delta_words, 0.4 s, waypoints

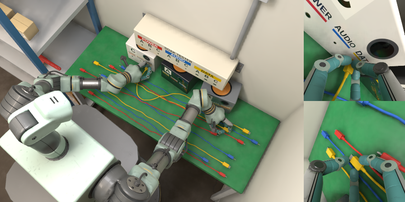R 304 1351 407, 58 74 -35, -64 67 38, 22, tips 0 -20 146, 17 9 146, -15 9 146. L -68 1316 728, 62 47 63, 32 -88 34, 4, tips 0 1 143, 14 -7 145, -13 -5 144. Base. Camera 1372, -3 93 38, 100 3 0

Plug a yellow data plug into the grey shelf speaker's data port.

R right 1 down 5 away 1 tipaway 0 open 10t500500500i503506502m493505503 L right 4 away 5 tipaway 0 open 2t500491495i476513484m525507485 B500500500
